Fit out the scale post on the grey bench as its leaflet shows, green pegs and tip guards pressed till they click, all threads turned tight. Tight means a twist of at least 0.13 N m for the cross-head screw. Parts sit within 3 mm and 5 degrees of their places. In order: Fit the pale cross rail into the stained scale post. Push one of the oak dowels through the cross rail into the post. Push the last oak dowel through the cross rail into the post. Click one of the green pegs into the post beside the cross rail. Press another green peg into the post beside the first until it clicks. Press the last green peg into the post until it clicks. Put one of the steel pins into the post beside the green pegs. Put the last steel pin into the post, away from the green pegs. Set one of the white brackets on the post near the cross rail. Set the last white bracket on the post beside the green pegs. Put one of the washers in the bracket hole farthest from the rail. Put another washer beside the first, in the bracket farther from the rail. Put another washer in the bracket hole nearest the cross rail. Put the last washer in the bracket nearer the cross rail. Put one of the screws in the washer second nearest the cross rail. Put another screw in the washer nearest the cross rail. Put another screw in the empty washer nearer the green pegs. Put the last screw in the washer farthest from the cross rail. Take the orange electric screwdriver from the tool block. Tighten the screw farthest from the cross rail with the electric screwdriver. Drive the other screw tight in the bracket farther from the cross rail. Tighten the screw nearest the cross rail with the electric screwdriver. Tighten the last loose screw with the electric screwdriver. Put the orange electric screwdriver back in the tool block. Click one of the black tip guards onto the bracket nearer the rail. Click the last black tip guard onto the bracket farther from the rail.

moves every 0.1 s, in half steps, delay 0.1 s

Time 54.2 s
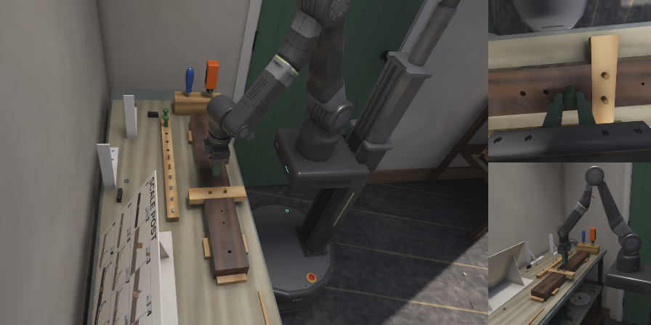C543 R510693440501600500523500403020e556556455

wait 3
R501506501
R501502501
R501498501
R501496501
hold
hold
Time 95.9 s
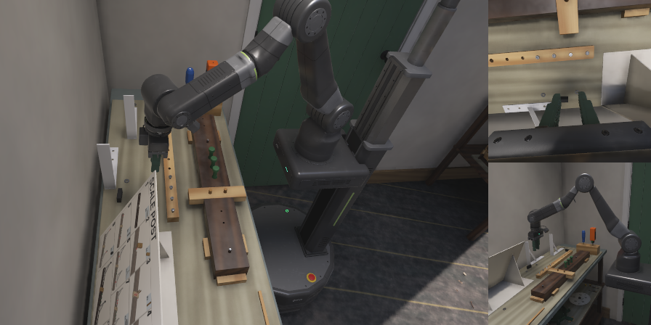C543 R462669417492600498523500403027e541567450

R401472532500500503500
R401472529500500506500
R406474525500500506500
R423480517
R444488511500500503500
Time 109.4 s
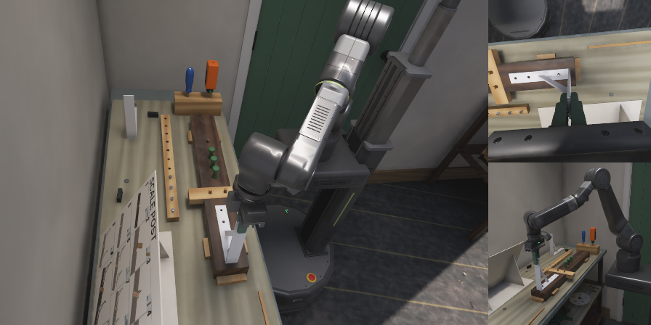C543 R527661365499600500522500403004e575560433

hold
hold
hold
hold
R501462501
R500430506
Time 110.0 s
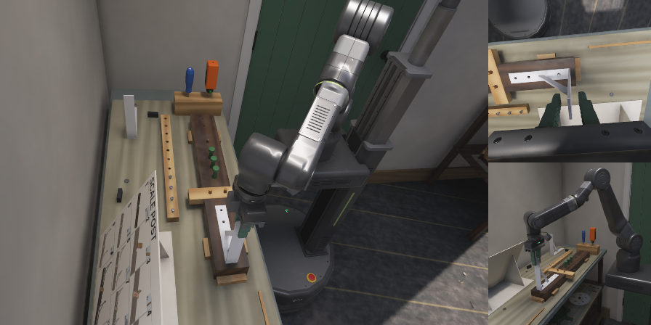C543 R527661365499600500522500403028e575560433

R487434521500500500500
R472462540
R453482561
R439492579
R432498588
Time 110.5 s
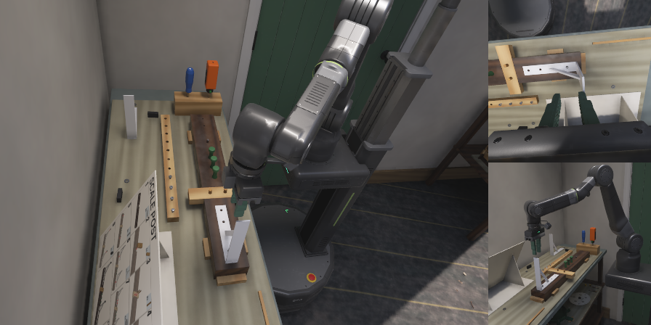C543 R521649373500600500522500403028e575556440

R432502588
R432504588
R432506588
R433508590
R432506588
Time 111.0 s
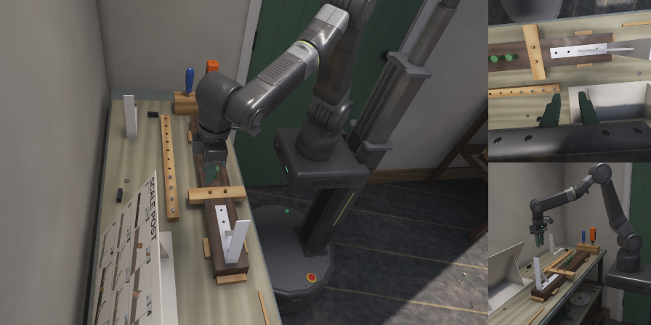C543 R501650398500600500522500403028e566553451

R432506588
R434508587
R435508588
R435508588
R432506588
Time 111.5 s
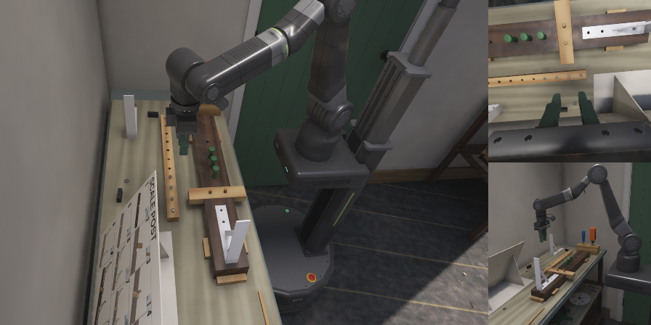C543 R482653422500600500522500403028e557555458

R432508588
R435508588
R435508588
R435508588
R435508588
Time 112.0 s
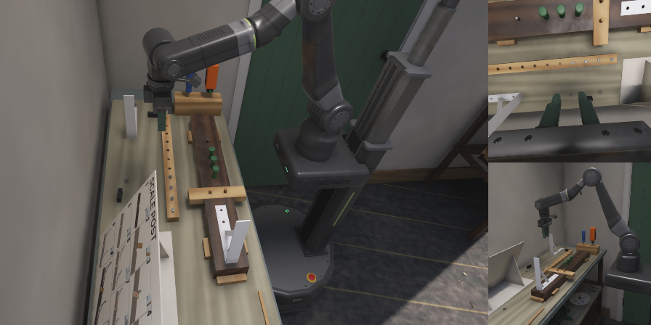C543 R465655443500600500522500403028e548558463

R436508587
R434510587
R434510587
R435510588
R436510587
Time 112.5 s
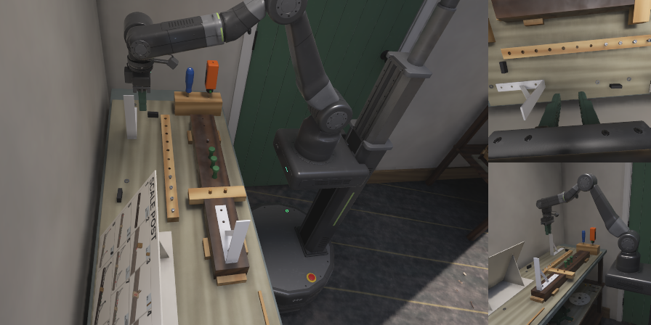C543 R445658468500600500522500403028e531567473

R439512584
R450512569
R464512550
R482512525
R497512508
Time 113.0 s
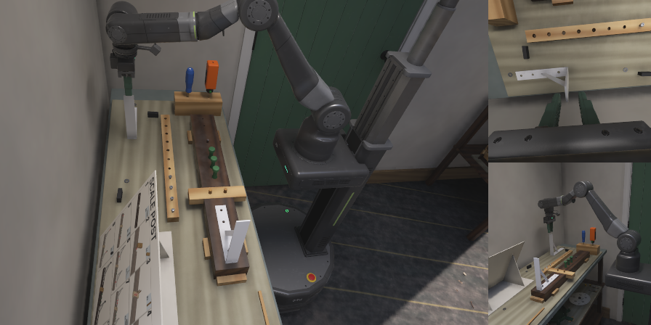C543 R432661487500600500522500403028e520576479

hold
R501500499
hold
hold
hold
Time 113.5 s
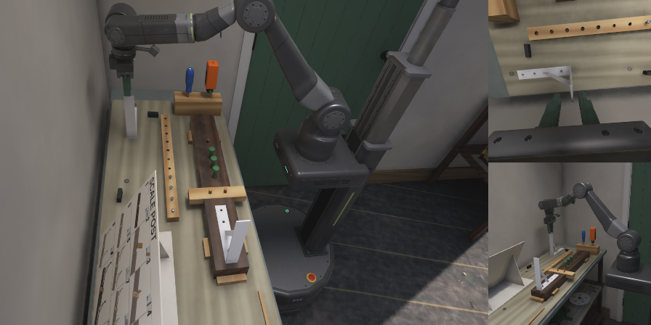C543 R431663487500600500522500403028e520577479

hold
R503498497
R504498496
hold
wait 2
R503514497
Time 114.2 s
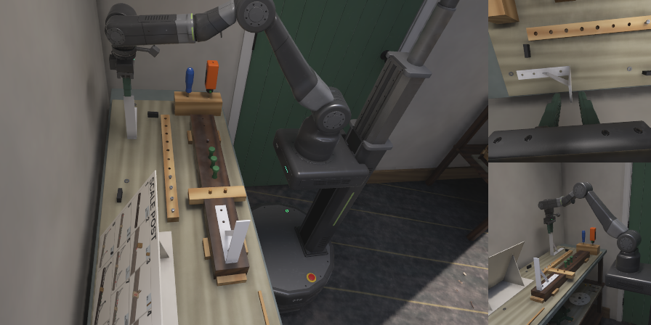C543 R432663486500600500522500403028e520576479

R503528497
R503536497
R503536500
R503532500
R503524500
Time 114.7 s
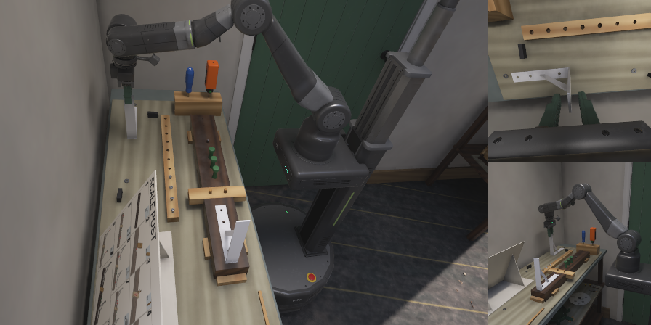C543 R432672486500600500522500403028e518579479

R503512500
hold
hold
R503498500500500500472
hold
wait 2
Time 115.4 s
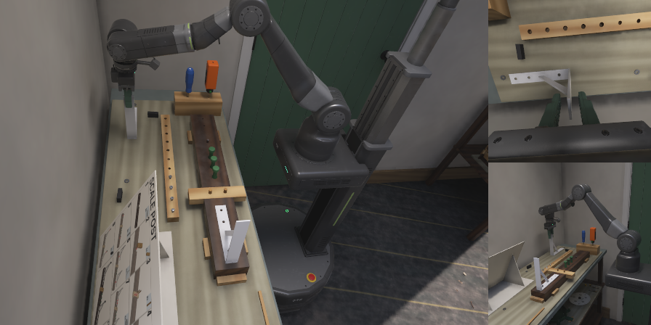C543 R432674486500600500522500403028e518579479

hold
hold
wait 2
R501492499
R504484499
R523466495
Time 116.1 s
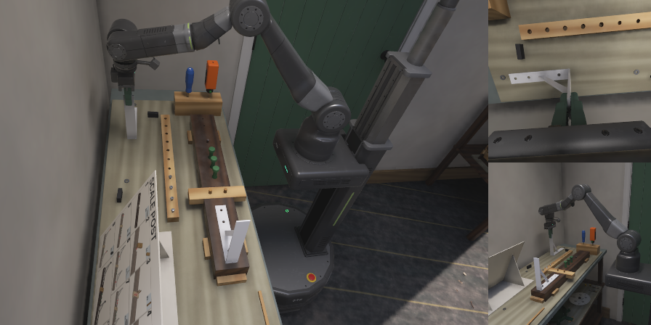C543 R432673486500600500522500403004e518579479

R547454492
R574450485
R593456482
R604464479
R605472478
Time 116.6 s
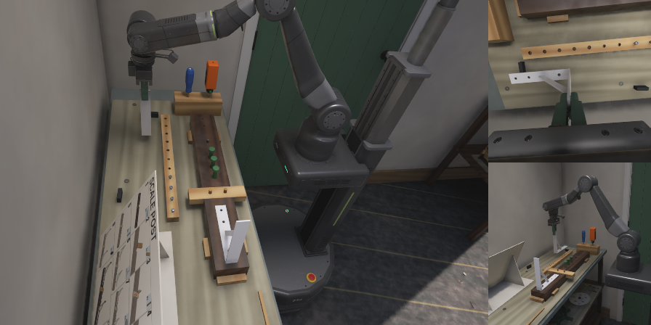C543 R449663483499600499522500403004e531567478

R605476478
R605476478
R607476479
R607478479
R604478479
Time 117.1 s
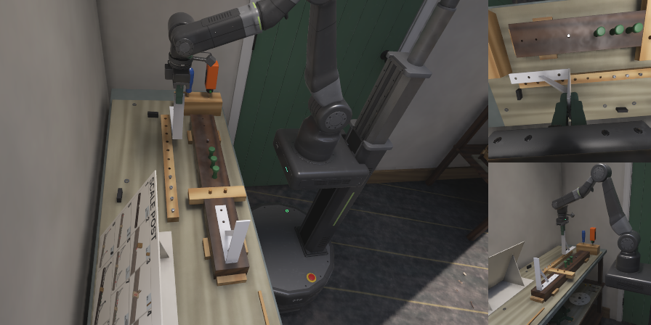C543 R477658477499600500522500403004e554552478

R600480481
R584484484
R561490489
R531500495
R510506499
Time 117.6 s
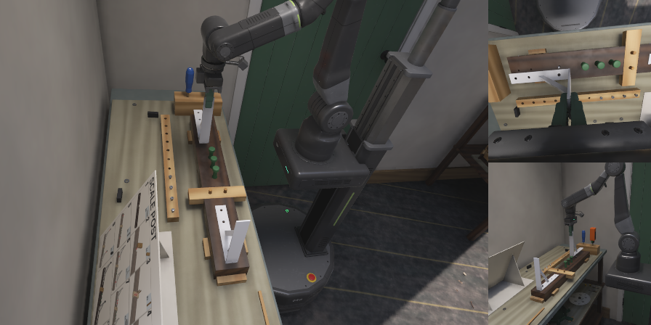C543 R499655473500600500522500403004e575545480

R500504500
R500500500
hold
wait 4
R500496503
R500496503503500500500
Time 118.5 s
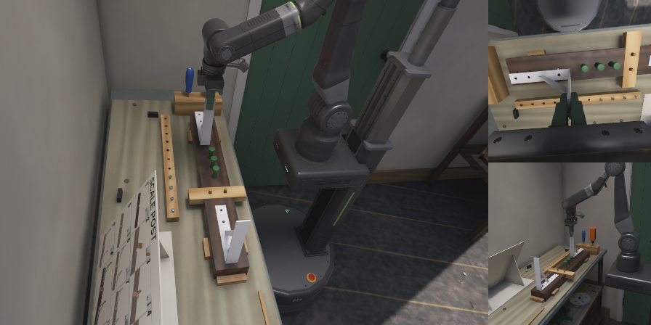C543 R498656473500600499522499403004e575545480

R501498501
hold
hold
R517498503
R531498507501500501500
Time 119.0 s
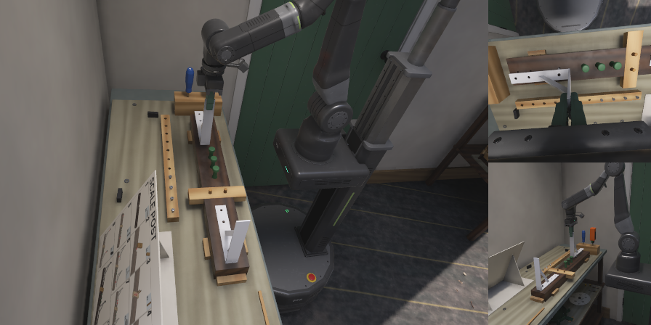C543 R499656473500600500522500403004e575545480

R527498505
R511500503
R501504501
R500506500
R500508500
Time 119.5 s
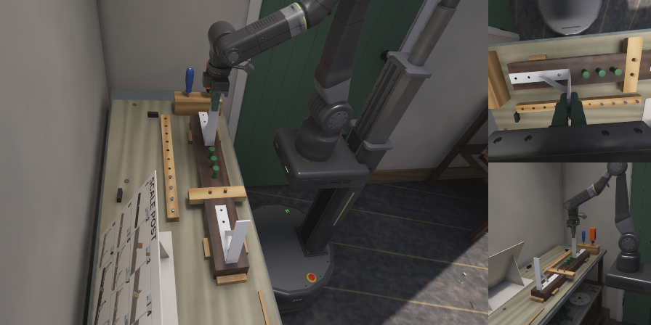C543 R502658473500600500522500403004e577544480

R503508500
R501504501
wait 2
R503496500
hold
R501500501
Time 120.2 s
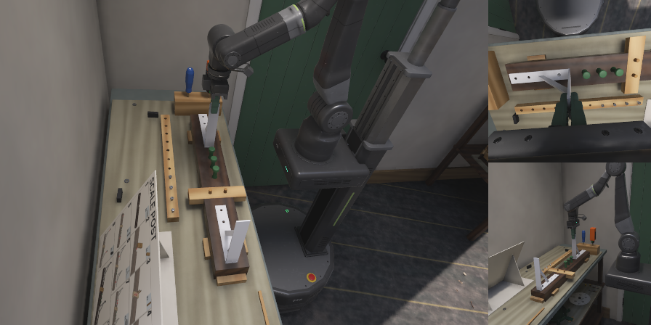C543 R503660473500600500522500403004e576545480

R501504501
R501504501
R503502500
R503500500
hold
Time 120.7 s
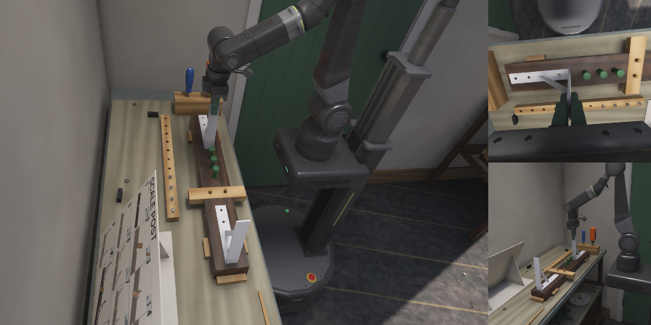C543 R503661473500600500522500403004e575545480

R500498500
hold
R501500501499500501524
hold
hold
R500500500500500500500
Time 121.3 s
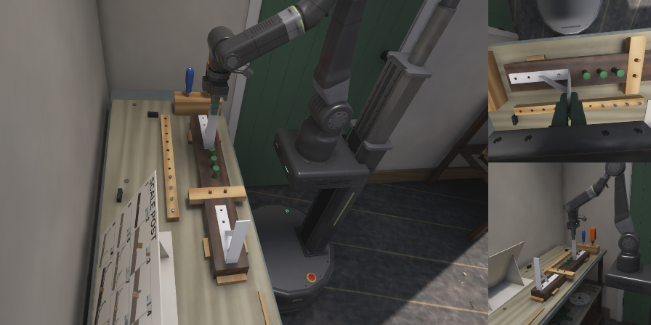C543 R503661474499600500522500403004e575545480

hold
hold
R503500500
hold
hold
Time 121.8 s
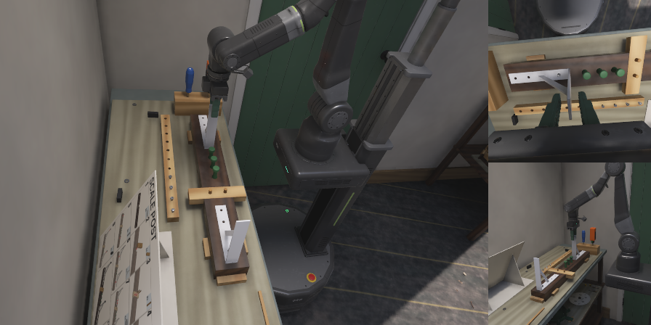C543 R502661473500600500522500403028e575545479

hold
hold
R500464500
R497434500
R486446497
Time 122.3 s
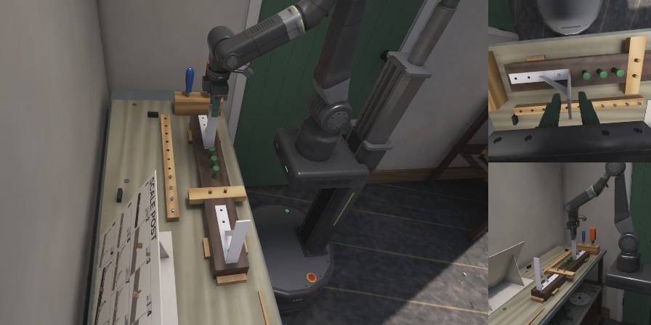C543 R502656473499600500522500403028e579544481

R465484492
R440520480
R423542468
R421556462
R425562458500500500497
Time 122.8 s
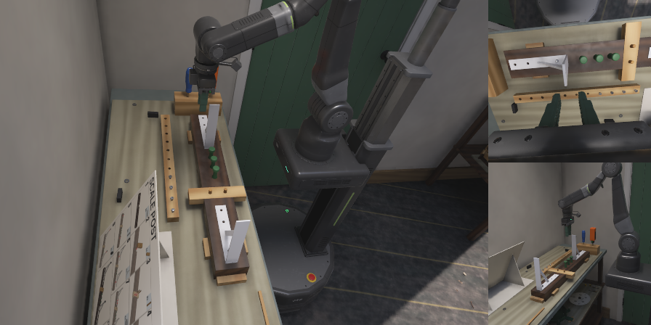C543 R491656469500600500522500403028e568547477

R431566455
R434566453499500501497
R435566451
R435566451
R434566450
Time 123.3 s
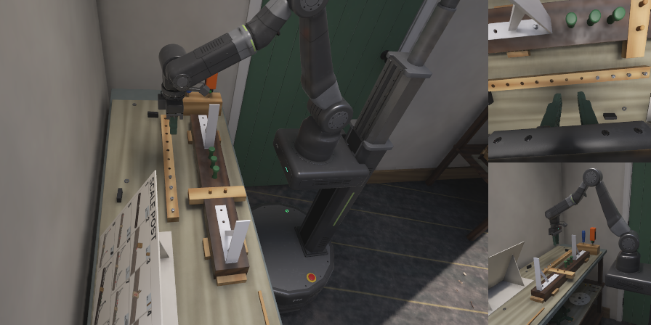C543 R469676456501600500522500402025e540562465

R434566450
R435566451
R435564451
R434564453
R436566455
